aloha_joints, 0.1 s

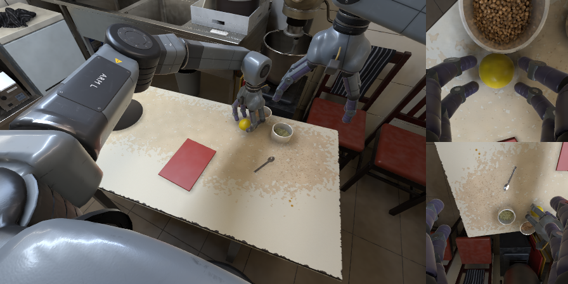R joints 100 30 -85 102 101 -98 -16, 602 -6 328, 0 0 -100, 0 100 0, 151, tips 22 -87 176, 22 87 176, -22 87 176, -22 -87 176. L joints 89 28 -118 53 -73 67 -98, 744 192 28, 0 0 -100, -50 -87 0, 58, tips 22 39 176, 22 -38 176, -22 -38 176, -22 38 176. Torso joints 640. Camera 118 35 675, 55 28 -78, 46 -89 0
[1.553, 0.484, -2.057, 0.925, -1.274, 1.177, -1.708, 0.38, 0.022, 0.039, 0.176, 0.022, -0.038, 0.176, -0.022, -0.038, 0.176, -0.022, 0.038, 0.176, 1.742, 0.515, -1.478, 1.778, 1.755, -1.712, -0.288, 1.00, 0.022, -0.087, 0.176, 0.022, 0.087, 0.176, -0.022, 0.087, 0.176, -0.022, -0.087, 0.176, 0.640]

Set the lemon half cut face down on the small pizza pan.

[1.535, 0.478, -2.056, 0.911, -1.278, 1.159, -1.712, 0.39, 0.022, 0.039, 0.176, 0.022, -0.039, 0.176, -0.022, -0.038, 0.176, -0.022, 0.038, 0.176, 1.742, 0.515, -1.478, 1.778, 1.755, -1.712, -0.288, 1.00, 0.022, -0.087, 0.176, 0.022, 0.087, 0.176, -0.022, 0.087, 0.176, -0.022, -0.087, 0.176, 0.640]
